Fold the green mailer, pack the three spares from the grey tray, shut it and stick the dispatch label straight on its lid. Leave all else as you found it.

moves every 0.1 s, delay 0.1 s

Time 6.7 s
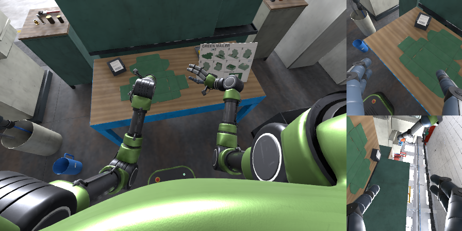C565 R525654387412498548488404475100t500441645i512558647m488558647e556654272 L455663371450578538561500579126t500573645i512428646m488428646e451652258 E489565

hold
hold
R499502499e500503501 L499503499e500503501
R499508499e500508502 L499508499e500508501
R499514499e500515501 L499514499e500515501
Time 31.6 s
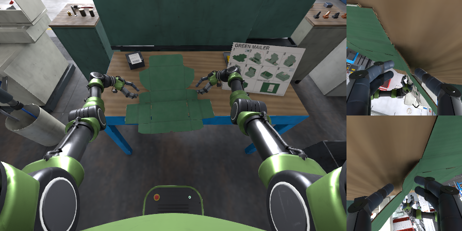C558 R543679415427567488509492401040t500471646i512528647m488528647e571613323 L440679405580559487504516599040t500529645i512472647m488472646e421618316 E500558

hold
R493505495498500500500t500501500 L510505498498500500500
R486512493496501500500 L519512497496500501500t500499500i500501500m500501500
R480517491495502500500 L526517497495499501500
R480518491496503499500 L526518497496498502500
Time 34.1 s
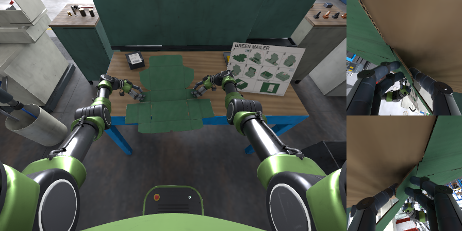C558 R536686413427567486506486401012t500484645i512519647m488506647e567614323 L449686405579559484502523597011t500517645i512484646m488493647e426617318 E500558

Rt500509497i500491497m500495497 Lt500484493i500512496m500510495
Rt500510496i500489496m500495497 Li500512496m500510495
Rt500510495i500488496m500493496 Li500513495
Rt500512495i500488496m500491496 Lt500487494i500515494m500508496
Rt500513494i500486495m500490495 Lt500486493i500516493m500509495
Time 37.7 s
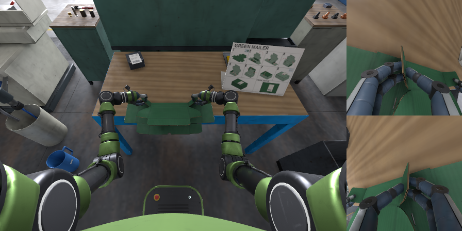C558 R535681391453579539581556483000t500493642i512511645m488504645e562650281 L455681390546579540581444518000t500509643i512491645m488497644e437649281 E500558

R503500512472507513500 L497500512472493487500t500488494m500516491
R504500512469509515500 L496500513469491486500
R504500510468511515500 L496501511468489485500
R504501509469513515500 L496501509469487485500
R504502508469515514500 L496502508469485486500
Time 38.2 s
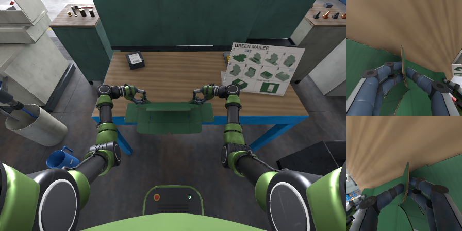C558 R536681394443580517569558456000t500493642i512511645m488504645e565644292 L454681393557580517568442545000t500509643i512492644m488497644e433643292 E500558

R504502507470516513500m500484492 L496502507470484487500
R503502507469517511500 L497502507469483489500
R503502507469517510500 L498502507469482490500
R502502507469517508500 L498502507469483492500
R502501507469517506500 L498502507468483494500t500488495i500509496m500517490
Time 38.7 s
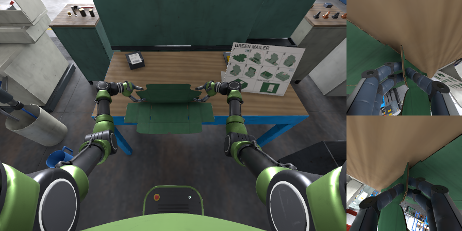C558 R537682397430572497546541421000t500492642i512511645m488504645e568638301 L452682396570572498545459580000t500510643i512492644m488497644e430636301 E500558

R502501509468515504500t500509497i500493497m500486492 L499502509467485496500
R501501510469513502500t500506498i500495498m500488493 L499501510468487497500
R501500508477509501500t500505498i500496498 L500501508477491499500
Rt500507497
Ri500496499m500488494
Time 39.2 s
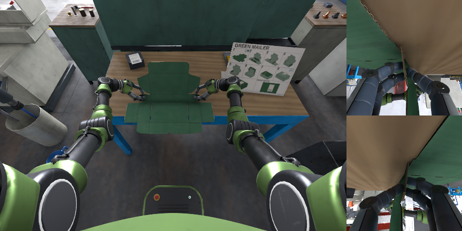C558 R538683400424562482526504404000t500491643i512511645m488504645e569629310 L452683399576562483525496597000t500510644i512492644m488498644e427626311 E500558

R500498498
hold
hold
hold
Rt500508497m500487493 Lt500487494i500508497m500518489
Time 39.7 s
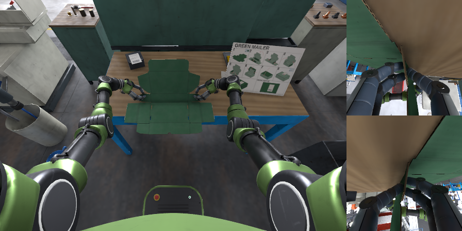C558 R538683401424562481525500403000t500491643i512511645m488504645e569628311 L452683400576562481523500597000t500510644i512492644m488498644e427625312 E500558

R501499499 L500498499
R502499498 L500498499
hold
hold
R501499499
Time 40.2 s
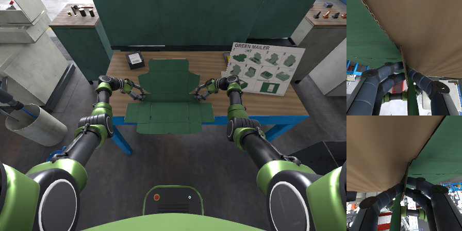C558 R538683401424562481525500403000t500491643i512511645m488504645e569628311 L452683400576562481523500597000t500510644i512492644m488498644e427625312 E500558

Rt500510496i500493498m500485492
Rt500512494i500492497m500484491
Rt500506498i500496499m500492496 Lt500493498i500504499m500510495
Rt500499500i500501500m500501500 Lt500499500i500501500m500501500
Rt500498500i500502500m500502500 Lt500501500i500499500m500498500
Rt500497500i500503500m500503500 Lt500502500i500497500m500497500
Lt500502499
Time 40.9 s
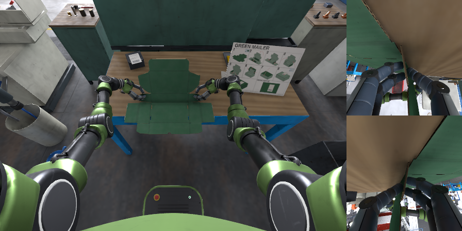C558 R538683401424562481525500403001t500490644i512511646m488505646e570628311 L452683400576562482523500597000t500511644i512491645m488497645e427624312 E500558

hold
Ri500499500 Li500501500
hold
R504495500500499500500t500491501i500507501m500514501 L496495500501501500500t500509501i500492501m500486501
R513488504501497500500t500482502i500516501m500522501 L487488504502503500500t500517502i500482502m500477502
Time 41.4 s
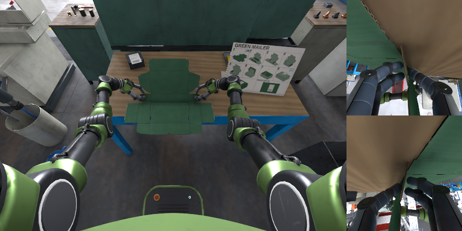C558 R538683401424562481525500403005t500487644i512513645m488507645e570628311 L451682400576562482523500597005t500514644i512489645m488495645e427624312 E500558

R521481507503495500500t500490501i500508501m500513501 L479481508503504500500t500509501i500490501m500486501
R525478509504494499500t500487501i500512500m500514500 L475477509503505501500t500513501i500486501m500484501
R523480505507494496500t500484500i500516500m500516500 L478480506505505502500t500516500i500483500m500483500
R516485498512495492500t500476500i500524500m500524500 L485486501508504504500t500517500i500481500m500481500
R511489491517496488500t500473500i500527500m500527500 L492492495511503505500m500486500
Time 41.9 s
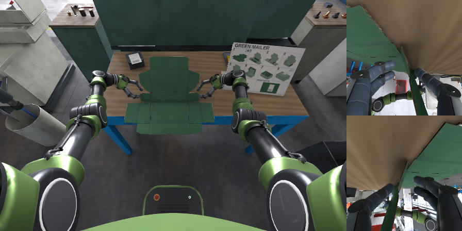C558 R546677404426564479531504405043t500469646i512529647m488529647e574621316 L444676403575563480528497596044t500532646i512471647m488471646e422615318 E500558

R507492487520497486500t500480500i500522500m500522500 L496494492512502505500
R507492483525496482500 L496494491515502507500
R508493479531495477500 L496495490518502509500
R507493473533493471500 L495495489521502511500
R505493467532492467500 L495495488523502511500
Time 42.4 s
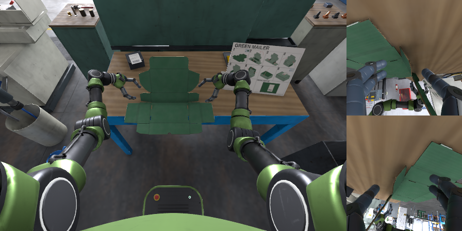C558 R550674400443582498540525412099t500442646i512557647m488557647e570637301 L441674402568573490533482593069t500543645i512458646m488458646e424627309 E500558

R500493460529490463500 L494494485522503512500
R496494455525489461500 L494494482521504514500
R491495451522487460500 L495494479520505515500
R487497449519485459500 L496495476519505517500
R484499448516482458500 L500496472518506518500
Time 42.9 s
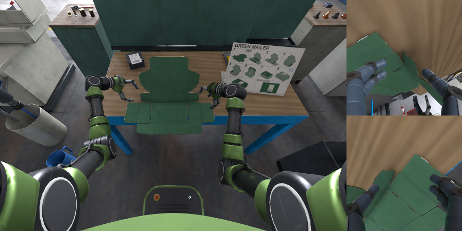C558 R552672387484595528564532430100t500441646i512558647m488558647e560652274 L438673397555583510541463583069t500543645i512458646m488458646e429641294 E500558

R481501447513481458500 L504496470517507519500
R479502449511479458500 L510498469515509519500
R476504451509477459500 L514499469514510519500
R474506454508475459500 L519501473512512519500
R473507457506474460500 L523503479511514519500
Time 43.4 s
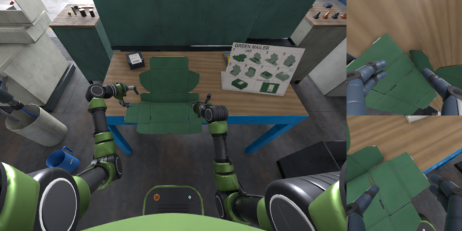C558 R544673365531579552590492458100t500441646i512558647m488558647e556657248 L439672386531591529562458566069t500543645i512458646m488458646e436650278 E500558

R472508459506472461500 L527506488509516518500
R471508462505471462500 L531508495507517517500
R471510464505471462500 L533509502506518517500
R471511467506471462500 L535510505506518516500
R471512470506470462500 L535510508505518515500
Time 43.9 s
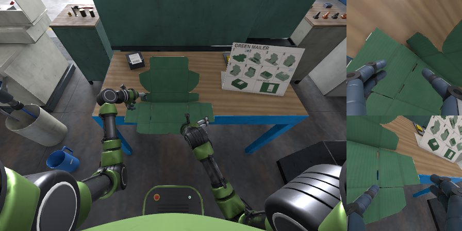C558 R534675350544554572585448488100t500441646i512558647m488558647e564656232 L449674381516592536582468547069t500543645i512458646m488458646e442653272 E500558

R471514474506470462500 L535510508505518515500
R470515478507471462500 L535510508505518515500
R468518482507472462500 L535510508505519514500
R467520485508472461500 L535510508505519514500
R467521489508473461500 L534510508505519513500
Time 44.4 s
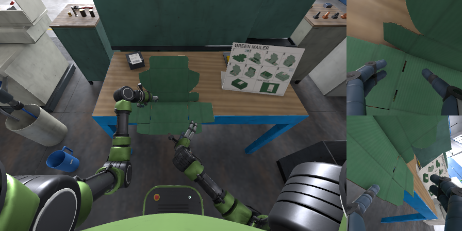C558 R520680339528522594539408510099t500441646i512558647m488558647e574654229 L464679385504591540597488519069t500543645i512458646m488458646e446652276 E500558

R475516492507480471500 L525507506503514510500
R485509495504489483500t500499500 L514504502
L505501500501503502500
hold
L501499499
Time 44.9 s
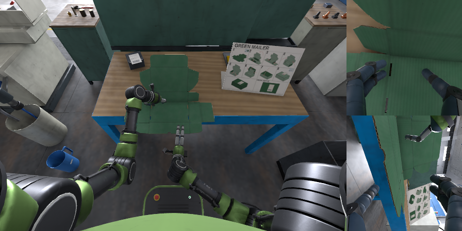C558 R510686336509507599501400507100t500441646i512558647m488558647e575654232 L473682388499590544600500501069t500543645i512458646m488458646e449650279 E500558

hold
Lt500502500i500498500m500498500
R500499500 Lt500515501i500485501m500485501
Lt500533497i500464496m500464496
Lt500548487i500454489m500454489
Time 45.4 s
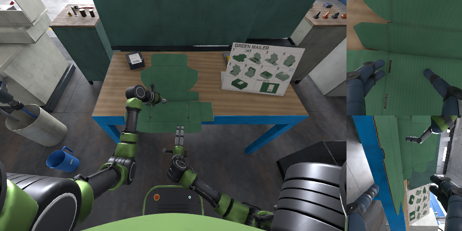C558 R510686336508507599500400507100t500441646i512558647m488558647e575654232 L473682388500590544600500501076t500547646i512454647m488454647e449650279 E500558

Lt500544482i500458484m500458484
Lt500529484i500471484m500471484
Lt500514490
hold
Li500497498
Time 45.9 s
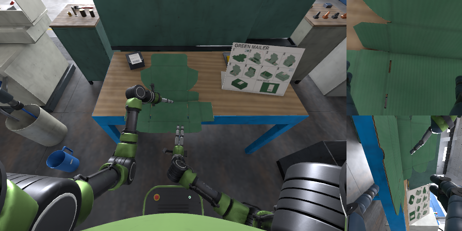C558 R510686336508507599500400507100t500441646i512558647m488558647e575654232 L473682388500590544600500501126t500602628i512400630m488400630e449650279 E500558

L499507499
R500500500 L498525500
R500500504 L498538501
R500500511 L499536500
R499499518 L499526499
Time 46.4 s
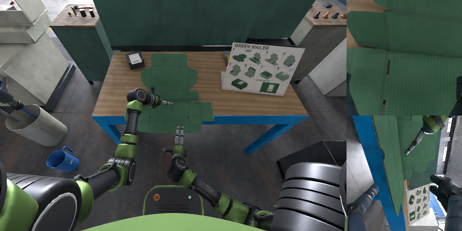C558 R510686337508507599500400507100t500441646i512558647m488558647e575654232 L473690388500590544600500501126t500602628i512397629m488399629e449651278 E500558

R499499522 L500518499
R499493521499500501500 L500514499m500499499
R500479515497500500500 L499513498
R499465511496499501500
R499457512494499500500 Lt500501499
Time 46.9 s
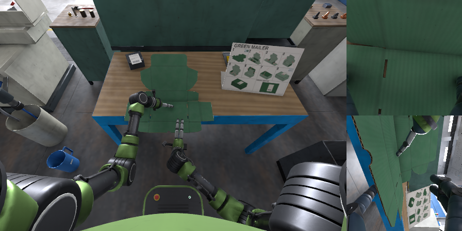C558 R510683346508508599500400508100t500441646i512558647m488558647e569655235 L473695389498589545600502501126t500602627i512397629m488397628e449651279 E500558

R499456518493500501500t500501500 Lm500501501
R499459528493500501500 Lt500501499
R499464536493500501500t500508502 Lt500502499
R498473543494500501500t500511502 Lm500502502
R498482546494500501500t500512503 Lt500501499m500503502
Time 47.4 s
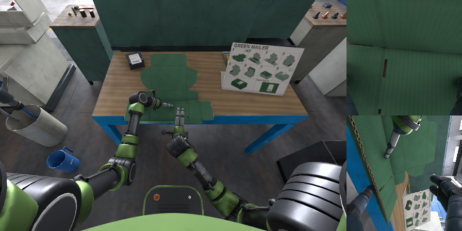C558 R510668354508520598501402519108t500433644i512558647m488558647e563656239 L473695389498590545600502501126t500604626i512397629m488396627e449651279 E500558

R498493546t500514503
R499502542497501500500t500513502 Lt500499501m500504503
R499509534498500500500t500512502 Lt500497502
R500514526498500501500t500510501 Lm500505504
R500517518498500501500 L500509496t500496503
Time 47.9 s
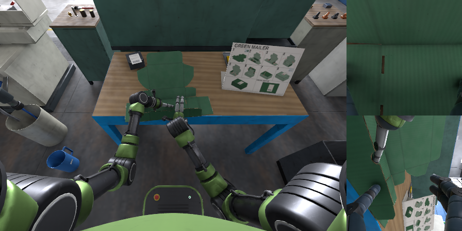C558 R510667371508526596501403526096t500444646i512558647m488558647e553657251 L473695389497590544600503501126t500605625i512397629m488395627e449651279 E500558

R500516512t500503500 Lm500506505
R500512507t500499500 Lm500507505
R500503501t500496500 Lt500498501m500508506
R500489491502500499500t500492500
R500479479504500499500t500491500 Lm500509506
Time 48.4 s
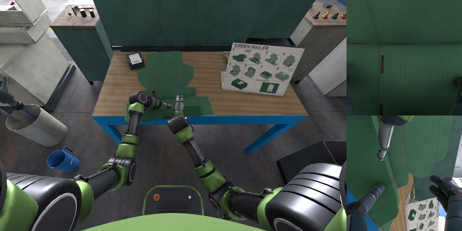C558 R510671374507528596502404528090t500451646i512558647m488558647e551656255 L473695389498590544600502501126t500603627i512397629m488395626e449651279 E500558

R500479467505500499500t500490499 Lm500509507
R500486459505501500500t500493499 Lm500510507
R499498455505501500500t500495499 Lm500510507
R499507451506500500500 Lt500500499m500511507
R500515445507500499500t500501500 Lm500511507
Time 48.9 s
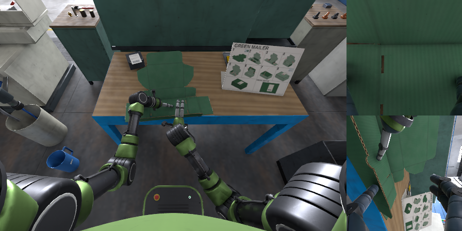C558 R510665362508523597502403523102t500439646i512558647m488558647e557657246 L473695389498590544600501501126t500602627i512397629m488396627e449651279 E500558

R500516447506500499500 Lm500511507
R501511464t500503500 Lt500501499m500511507
R501505483502500500500
R500502495t500501500 Lt500502498m500511507
hold
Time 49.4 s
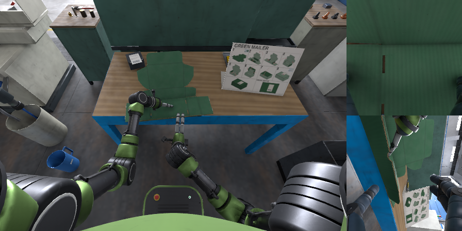C558 R510669344508515598501401515100t500441645i512558647m488558647e569655235 L472695389498590544600502501126t500602627i512397629m488397628e449651279 E500558

Lt500501499
hold
Lt500501499
hold
R500501501
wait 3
L502497497
L504486495498500497500
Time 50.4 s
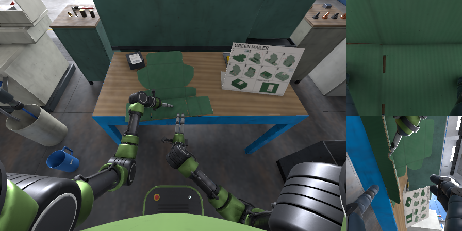C558 R510670344508515598501401515100t500441645i512558647m488558647e569655235 L472695389497590544600503501126t500603626i512397629m488398629e449651279 E500558

L514484487495499497500
L525485477492498497500m500505503
L532490468489498498500m500495498
L536493464488497499500m500492495
L537495464487497499500m500492495
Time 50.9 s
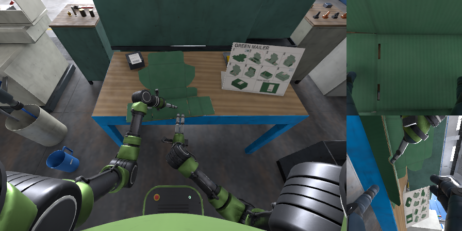C558 R510669343508516598501401516100t500441645i512558647m488558647e569655234 L480690381499594535600500503126t500603627i512397629m488404633e451651277 E500558

L536495466487498499500
L525497470490500499500
L514499475494503500500
L504501478497505500500
L499502480498506500500
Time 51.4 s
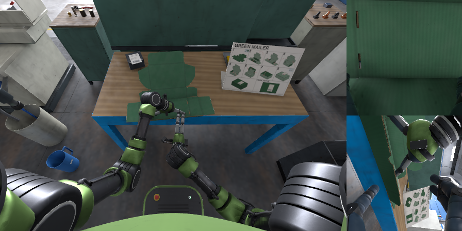C558 R510670343508516598501401516100t500441645i512558647m488558647e569655234 L491689368499598522600500503126t500603627i512397629m488398629e453652274 E500558

L497503481499506500500
L496502484500506500500
L496498498t500501500
L494493514501502500500
L486494528505500500500
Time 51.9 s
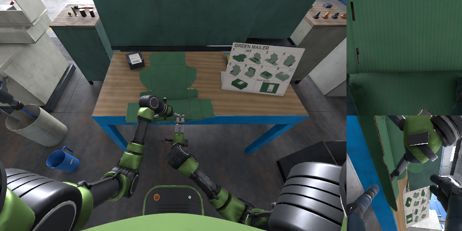C558 R510670344508516598501401516100t500441645i512558647m488558647e569655234 L490689363501598521600500496126t500604626i512397629m488398629e452653270 E500558

L476499536509499500500t500499500
L468503539512498500500
L465505540514497500500
L464506540514496499500
L466507538514496500500
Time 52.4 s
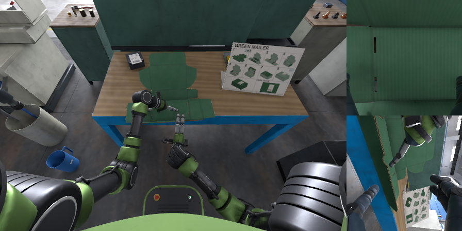C558 R510670343508516598501401516100t500441645i512558647m488558647e569655234 L481689377501595532600500497126t500602628i512397629m488398629e451652275 E500558

L476511527510497500500
L487517514
L496521504
L499521500
L500517498
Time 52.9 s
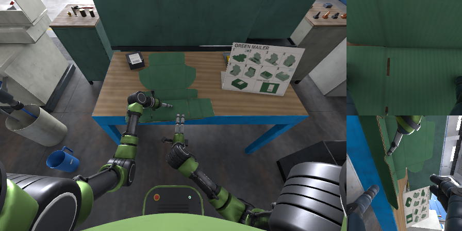C558 R510670343508516598501401516100t500441645i512558647m488558647e569655234 L472695388499590544600501501126t500601628i512397629m488395626e449651277 E500558

Lt500502498m500504503
Lt500503498
Lm500505504
Lm500505504
L500515497m500506504
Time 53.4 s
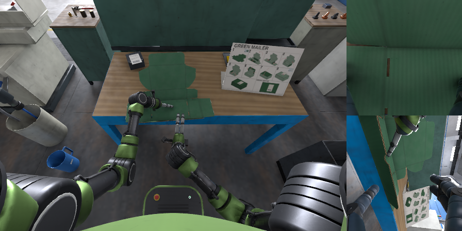C558 R510670344508515598501401515100t500441645i512558647m488558647e569655235 L472695389497590544600502502126t500605625i512397629m488395626e449651279 E500558

R506502504497503505500t500505500i500492500m500492500 Lm500506505
R518505511491509513500i500490500m500490500 L500514497499501497500t500498502m500506505
R530508517486515520500t500505500i500496500m500496500 Lt500497502m500506505
R537510521483518524500t500505500i500496500m500496500 Lt500496502m500507505
R538511520482519526500t500505500
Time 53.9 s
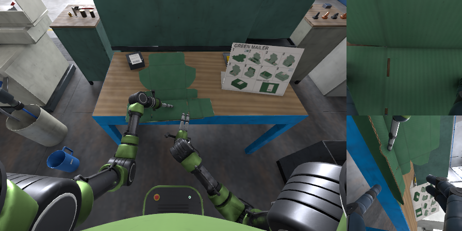C558 R516672347515527595518405524088t500446645i512551647m488551647e567656235 L472695389497590544600502502126t500605625i512397629m488395627e449651279 E500558

R537511519481520527500i500497500m500497500 Lt500497502m500508506
R535511516481521527500t500514500i500489500m500489500 Lm500509506
R532511514482521526500t500505500i500497500m500497500 Lm500510507
R531512511482521525500t500499500i500501500m500501500
R531512510482521525500 Lm500511507
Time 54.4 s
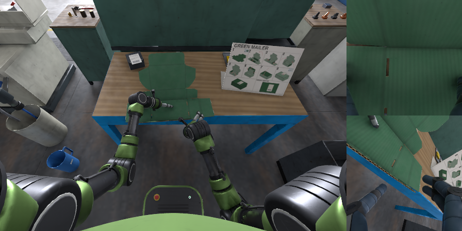C558 R532677354524559577560428536070t500456645i512544647m488544647e559657240 L472695389498590544600502501126t500603627i512397629m488395626e449651279 E500558

R530514509481521526500
R530517508481521526500 Lm500512508
R529520507482520527500
R529523505482519527500
R529524505482519528500 Lm500512508
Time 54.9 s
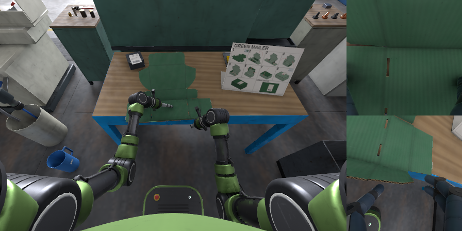C558 R543684356518582554588462529079t500451645i512548647m488547647e556657249 L472695389498590544600502501126t500603627i512397629m488396627e449651279 E500558

R529524505482519528500 Lm500513508
R524516511485516523500
R516500521
R506486531495504506500 Lm500513508
R497479537498500502500 Lm500514508
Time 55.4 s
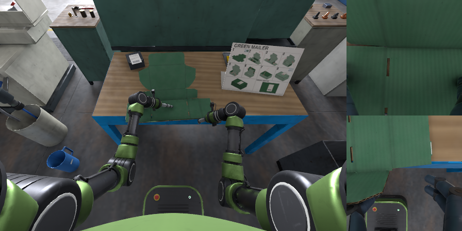C558 R553692359497595532599500511079t500451645i512548647m488547647e558656260 L472695389497590544600502502126t500603626i512397629m488396627e448651279 E500558

R488477537499499501500
R479478534499499501500
R470481528499499501500 Lm500514508
R463486520499499501500
R458492511499499501500t500499500
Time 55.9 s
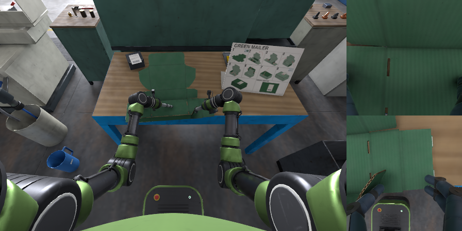C558 R547682374494595529599503511079t500452646i512548647m488547647e559652276 L472695389497590544600502502126t500603626i512397629m488397628e448651279 E500558

R455498500499499501500
R458505491499500501500
R464510484498500501500
R483505489499500501500 Lm500514509
R507493501500500500500
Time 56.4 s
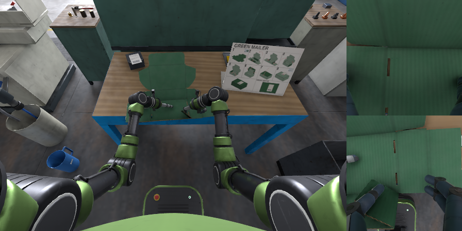C558 R531683372493596527599504512079t500451646i512548647m488547647e556652276 L472695389497590544600502502126t500603626i512397629m488397628e449651279 E500558

R529482507t500498500 Lm500515509
R541474502501500499500
R542469489501500499500
R534463477501500499500t500501500
R523467476t500501500
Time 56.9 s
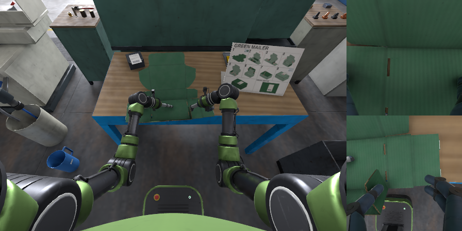C558 R541675372493596529599504512081t500450646i512548647m488547647e558652277 L472695389497590544600502502126t500603626i512397629m488397628e449651278 E500558

R512479484
hold
hold
hold
hold
hold
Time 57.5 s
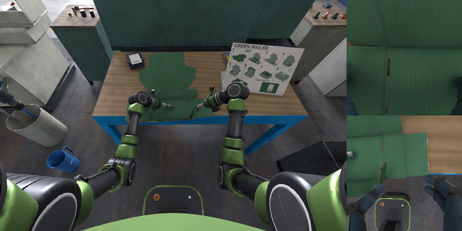C558 R547667365494595529599503512080t500451646i512548647m488547647e560652275 L472695389497590544600502502126t500603626i512397629m488397628e449651279 E500558

Lm500516509
R499500501 Lt500497502
hold
Lm500516509
R499501501
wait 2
R505505521
R512510541500501501500
R518514556500501502500
R520516561 Lm500515509
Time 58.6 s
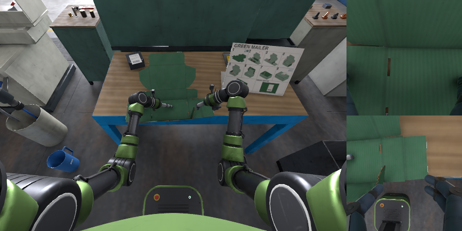C558 R549668371493595529599503512080t500451646i512548647m488547647e560651279 L472695389497589545600503502126t500603626i512397629m488398629e449651279 E500558

R520516562500500502500
R519516562
R515520562497497501500
R510523560495494500500
R505521550495493500500
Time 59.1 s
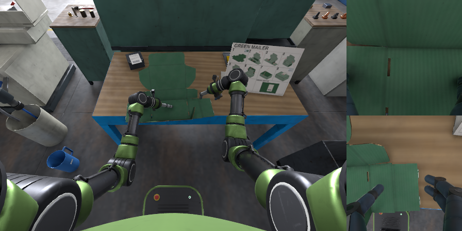C558 R556675396491596527599506512080t500451646i512548647m488547647e565640300 L472695389497590544600503502126t500603626i512397629m488398628e449651279 E500558

R502517539496494499500
R501514531497496499500
R501513529498496499500
R501513526501497498500
R499512525505500495500
